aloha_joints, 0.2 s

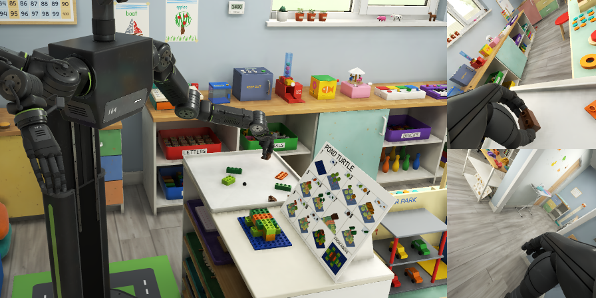R joints 56 139 -60 144 82 -44 47, 277 -441 421, -1 0 -100, 92 -39 0, 81, tips 13 -10 103, 18 89 104, 3 90 105, -11 90 102, -24 88 86. L joints -5 41 24 62 7 -59 66, 307 698 62, 0 0 -100, -1 -100 0, 26, tips 13 -21 104, 20 -59 105, 6 -59 105, -8 -35 48, -18 -35 43. Torso joints 838. Base. Camera 1013 -1094 910, -42 82 -40, 88 47 5
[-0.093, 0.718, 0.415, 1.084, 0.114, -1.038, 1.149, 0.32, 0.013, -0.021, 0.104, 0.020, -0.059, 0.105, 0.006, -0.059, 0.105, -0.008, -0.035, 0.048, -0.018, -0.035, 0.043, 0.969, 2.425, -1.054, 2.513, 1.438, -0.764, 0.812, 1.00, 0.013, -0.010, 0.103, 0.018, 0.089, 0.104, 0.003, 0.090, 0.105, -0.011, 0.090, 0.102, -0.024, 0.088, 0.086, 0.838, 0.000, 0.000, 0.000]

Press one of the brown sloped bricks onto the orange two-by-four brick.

[-0.243, 0.713, 0.458, 1.296, 0.190, -1.060, 1.068, 0.13, 0.016, -0.052, 0.091, 0.018, -0.042, 0.100, 0.004, -0.044, 0.099, -0.008, -0.035, 0.047, -0.018, -0.034, 0.043, 0.970, 2.426, -1.054, 2.513, 1.439, -0.763, 0.811, 1.00, 0.013, -0.010, 0.103, 0.018, 0.089, 0.104, 0.003, 0.090, 0.105, -0.011, 0.090, 0.102, -0.024, 0.088, 0.086, 0.838, 0.000, 0.000, 0.000]
